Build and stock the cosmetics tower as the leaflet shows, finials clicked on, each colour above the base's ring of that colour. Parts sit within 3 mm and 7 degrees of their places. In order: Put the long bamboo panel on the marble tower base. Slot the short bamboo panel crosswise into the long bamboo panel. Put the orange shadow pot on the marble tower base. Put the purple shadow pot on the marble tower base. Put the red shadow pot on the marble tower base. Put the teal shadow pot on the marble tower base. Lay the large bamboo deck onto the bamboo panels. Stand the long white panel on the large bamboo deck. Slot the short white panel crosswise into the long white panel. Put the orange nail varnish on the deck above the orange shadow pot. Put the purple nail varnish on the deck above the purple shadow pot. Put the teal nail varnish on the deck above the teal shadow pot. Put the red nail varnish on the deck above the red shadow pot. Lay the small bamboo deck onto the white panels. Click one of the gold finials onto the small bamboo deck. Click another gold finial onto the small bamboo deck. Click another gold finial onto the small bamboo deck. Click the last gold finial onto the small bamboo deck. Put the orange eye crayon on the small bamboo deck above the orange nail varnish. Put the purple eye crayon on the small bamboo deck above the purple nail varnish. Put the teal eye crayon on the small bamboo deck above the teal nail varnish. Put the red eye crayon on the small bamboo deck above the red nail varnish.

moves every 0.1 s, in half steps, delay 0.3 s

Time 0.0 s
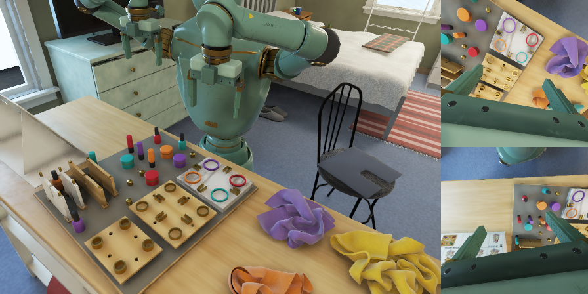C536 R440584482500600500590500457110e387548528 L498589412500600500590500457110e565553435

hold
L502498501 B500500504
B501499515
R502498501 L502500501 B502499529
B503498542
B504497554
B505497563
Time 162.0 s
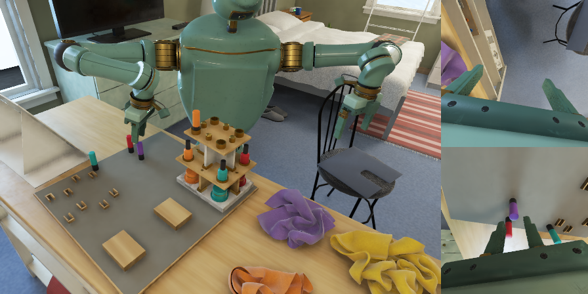C536 R437636446480598505474499404033e384581477 L606618439500600500588500547110e644575501

R500528500
R499542502
R499546502
R499532502
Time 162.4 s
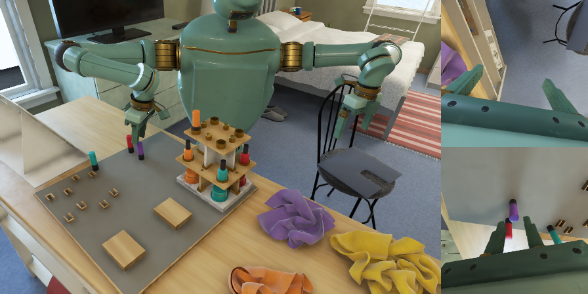C536 R438638446480598505474499404033e384581477 L606618439500600500588500547110e644575501

R502514501500500500467
R502504501
R500502500
hold
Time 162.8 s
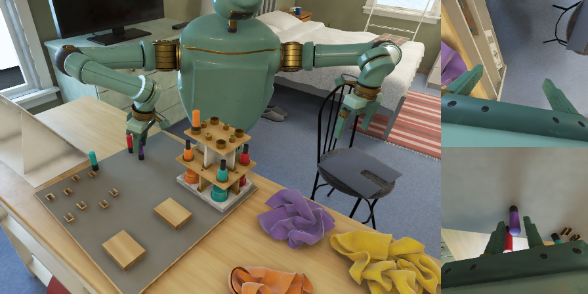C536 R437646446480598505474500404033e384584476 L605618439500600500588500547110e644575501

hold
hold
hold
R499480502
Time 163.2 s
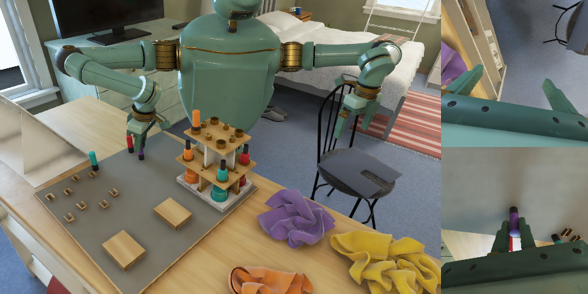C536 R438646446480598505474499404017e385585476 L606618439500600500588500547110e644575501

R502456501
R507426499
R516406498500502500500
R530400495500506500500
R542402491502508501500
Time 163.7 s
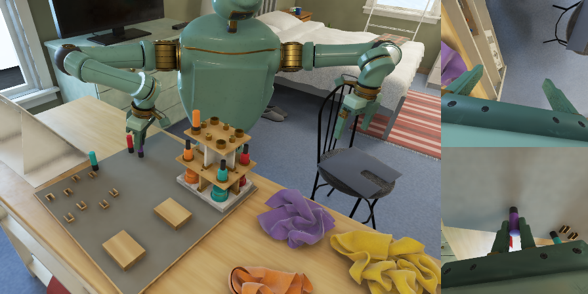C536 R438643446480598505474499404017e384583476 L605619439500600500588500547110e644575501

R558408489502510501500
R571416485500512500500e561440451
R582426483500514500500
R587434481500514500500
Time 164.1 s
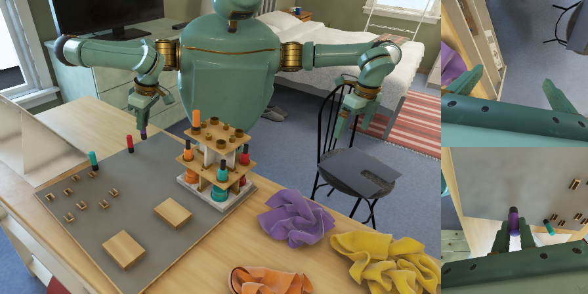C536 R444621445481598505471499404017e389574472 L605618439500600500588500547110e644574501

R592442481500514500500
R596448481500516500500
R599452479498516499500
R599456479498516499500
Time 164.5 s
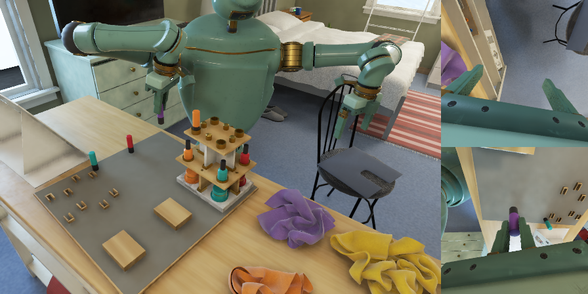C536 R460605441481598508461500408017e404562461 L605618439500600500588500547110e644574501

R601464480499518497500
R599474479499516497500
R578496484498512499500
R552516489498508499500
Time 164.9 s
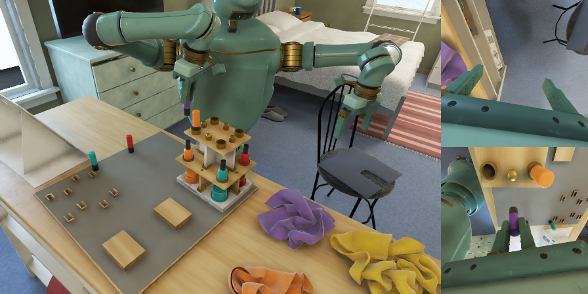C536 R481594437482598510451500413017e424554453 L606618439500600500588500547110e644574501

R524516494
R505506498501502498500
hold
hold
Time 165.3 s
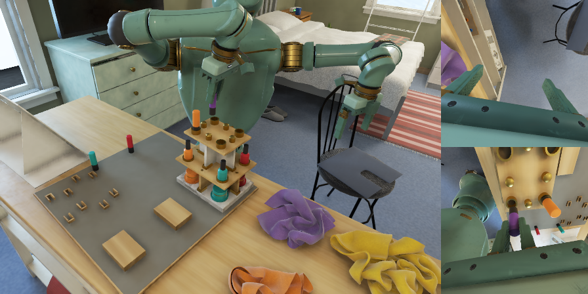C536 R498592433483598511443500418017e440553449 L606619439500600500588500547110e644574501

R499506502
R499510502
R500510500
R500510500
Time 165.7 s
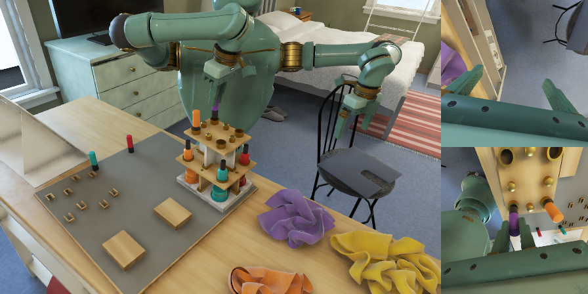C536 R499593433484598512442500418017e440554448 L606618439500600500588500547110e644575501

R499516502
R497520501
R497514501
hold
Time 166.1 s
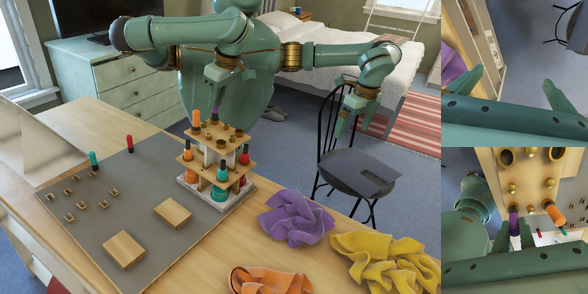C536 R499596433484598512442500418017e440555447 L606618439500600500588500547110e644575501

hold
R500500500500500500516
hold
hold
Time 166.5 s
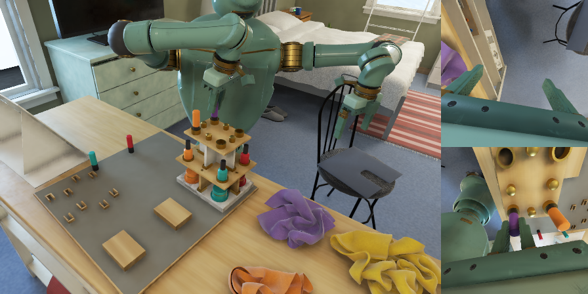C536 R499599433484598512442500418017e439557446 L606618439500600500588500547110e644575501

hold
R499490502
R499476502
R497462503
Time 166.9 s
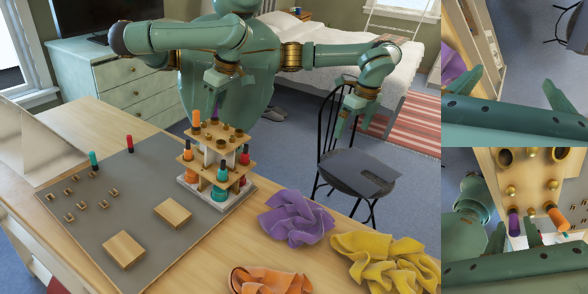C536 R499599433484598512442500418033e439557446 L606618439500600500588500547110e644575501

R495452502
R478456502498500499500
R451468500499500497500
R427488499497500497500e431504515
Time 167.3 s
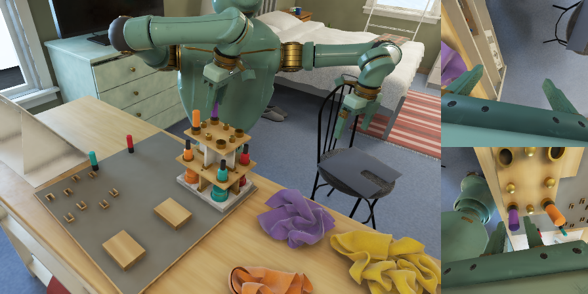C536 R499595433484598512442500418033e440554448 L606618439500600500588500547110e644575501

R414510500497500497500
R408528499497500497500
R401542499498500495500
R401550499496500494500
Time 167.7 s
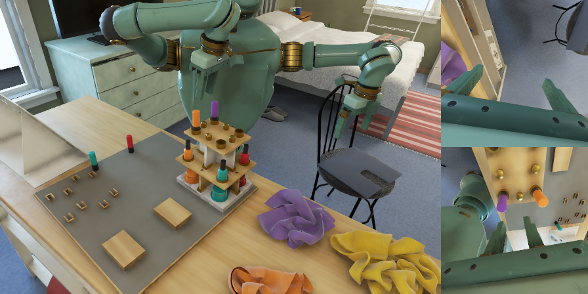C536 R489588433486598511442500418033e431551452 L606618439500600500588500547110e644575501

R401552499495500496500
R403552500497500497500
R406554499497500497500
R404554498497500497500
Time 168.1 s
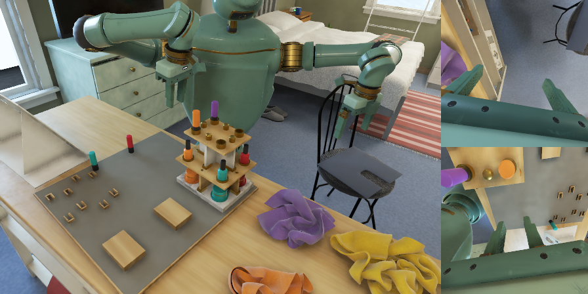C536 R469596432490599508442500418033e411559457 L606618439500600500588500547110e644575501

R403554500497500497500
R403554500497500497500
R406554499495500496500
R408552499495500496500
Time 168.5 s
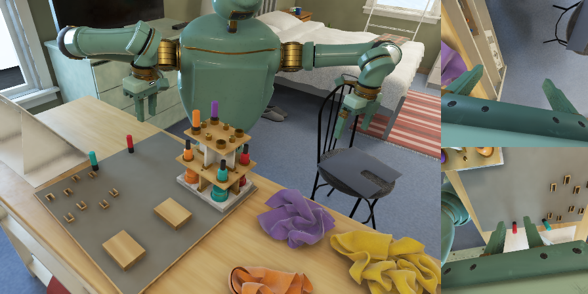C536 R448608431493600505442500418033e393569469 L606618439500600500588500547110e644575501

R412550499497500497500
R421548498497500497500
R429544499497500497500
R438540499
